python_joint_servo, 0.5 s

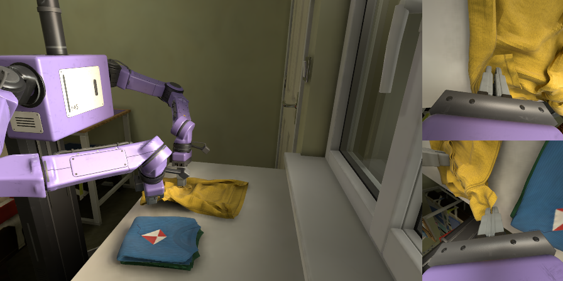R joints 49 54 115 106 -58 -96 -139, 417 -153 831, -25 40 -88, 47 -74 -47, 3. L joints 67 35 87 102 -85 -81 -89, 444 57 778, 1 -18 -98, 0 -98 18, 8. Torso joints 744. Base. Camera 723 -786 1258, -18 93 -33, 98 20 1
right.servo_j([0.860, 0.941, 2.004, 1.846, -1.007, -1.677, -2.428])
right.gripper.move(0.003)
left.servo_j([1.173, 0.617, 1.520, 1.779, -1.483, -1.417, -1.549])
left.gripper.move(0.008)
torso.move(0.744)
base.move(0.000, 0.000, 0.000)

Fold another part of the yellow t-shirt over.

right.servo_j([0.869, 0.876, 1.972, 1.822, -1.056, -1.659, -2.393])
right.gripper.move(0.000)
left.servo_j([1.173, 0.618, 1.515, 1.773, -1.482, -1.421, -1.550])
left.gripper.move(0.010)
